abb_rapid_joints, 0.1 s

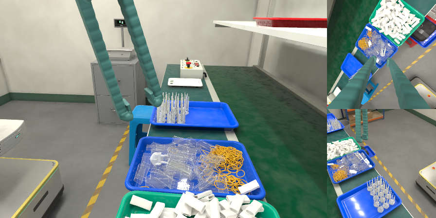R joints 30 36 59 18 82 -154, 981 -385 214, 20 23 -95, -81 -50 -30, 54. Torso joints 182. Camera 1073 -879 413, -6 92 -39, 100 7 1
MoveAbsJ [29.8,35.5,59.3,17.9,82.0,-154.2], vmax, fine, tool0;
g_MoveTo 54.0;
Set_torso [182.1];

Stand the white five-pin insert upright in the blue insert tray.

MoveAbsJ [30.6,38.4,58.0,18.0,80.1,-155.5], vmax, fine, tool0;
